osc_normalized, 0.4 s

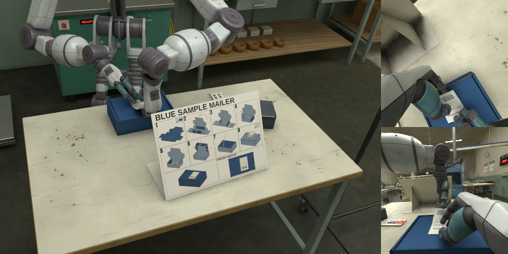R 529 144 101, 17 68 -71, 93 12 34, 10, tips 22 44 153, 30 74 155, 6 74 155. L 611 188 120, -69 -27 -66, -56 -38 74, 26, tips 21 -35 154, 29 -80 155, 6 -83 154. Base. Camera 1859 287 1019, -78 6 -62, 1 100 8

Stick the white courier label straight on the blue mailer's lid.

[0.000, 0.000, 0.000, 0.000, 0.000, 0.000, 0.72, -0.008, -0.007, 0.001, 0.000, 0.000, 0.000, 0.000, 0.000, 0.000, 0.107, 0.069, 0.075, 0.000, 0.000, 0.000, 0.47, 0.004, 0.020, -0.004, 0.001, -0.022, 0.002, 0.000, -0.009, 0.000, 0.000, 0.000, 0.000]
